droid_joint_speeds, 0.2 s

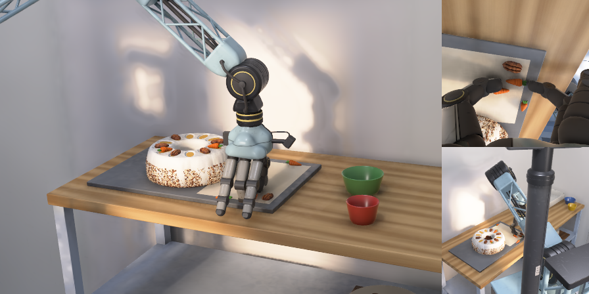R joints -6 64 -39 91 53 46 96, 743 -248 18, 0 0 -100, -88 -47 0, 47, tips 0 -36 158, 30 124 157, 0 34 160, -30 125 157. Torso joints 606. Base. Camera -303 -1434 669, 60 74 -32, 76 -64 -6

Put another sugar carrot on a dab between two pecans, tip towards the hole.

[0.01, 0.03, 0.02, -0.02, 0.01, -0.01, 0.00, 0.74, 0.000, 0.007, 0.000, 0.000, 0.000, 0.000, 0.000, -0.007, 0.000, 0.000, 0.000, 0.000, 0.000, 0.000, 0.000, 0.00]
